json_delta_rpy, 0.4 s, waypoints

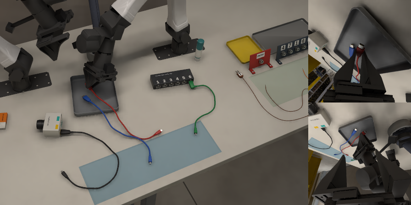R 130 -170 199, 22 39 -89, -94 34 -8, 75. L 161 -82 34, 34 -32 -88, -22 89 -41, 16. Camera 1041 -243 1063, -56 26 -78, 35 93 6

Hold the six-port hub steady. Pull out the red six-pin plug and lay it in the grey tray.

{"right": {"position": {"x": -0.1, "y": -0.6, "z": -0.2}, "rotation": {"roll": -0.1, "pitch": 0.0, "yaw": 0.0}}, "left": {"position": {"x": -0.7, "y": -5.1, "z": -12.7}, "rotation": {"roll": 0.0, "pitch": -0.2, "yaw": 0.7}, "grip": 0.08}}
